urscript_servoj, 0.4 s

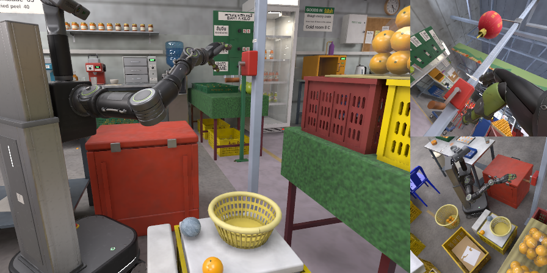R joints 121 97 89 109 -138 -31 47, 542 -398 1020, 87 -15 -48, 46 -12 88, 83, tips 16 -2 113, 25 100 110, 7 102 114, -11 102 110, -29 98 91. Torso joints 497. Camera -470 -947 969, 82 51 -26, 53 -85 -1
servoj([2.1078, 1.6942, 1.5477, 1.9024, -2.4026, -0.5384, 0.8287])
rq_move(0)
set_thumb([0.016, -0.002, 0.113])
set_index([0.025, 0.100, 0.110])
set_middle([0.007, 0.102, 0.114])
set_ring([-0.011, 0.102, 0.110])
set_little([-0.029, 0.098, 0.091])
set_torso([0.497])

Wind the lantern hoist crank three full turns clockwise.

servoj([2.0551, 1.5439, 1.5164, 1.7118, -2.1123, -0.4024, 0.3167])
